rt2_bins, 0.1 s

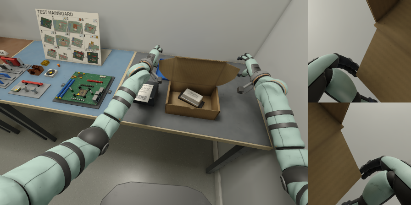R 676 -348 180, 73 7 -68, 68 6 74, 60, tips 13 4 104, 18 76 105, 4 76 105. L 716 30 180, 70 -21 -68, -65 20 -73, 59, tips 12 -4 105, 17 -75 105, 4 -75 105. Base. Camera 123 5 607, 60 5 -80, 7 -100 -1

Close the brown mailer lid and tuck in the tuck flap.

0 128 128 129 128 128 128 66 128 128 128 128 128 128 128 128 128 128 129 128 128 128 128 69 128 128 128 128 128 128 128 128 128 128 128 128
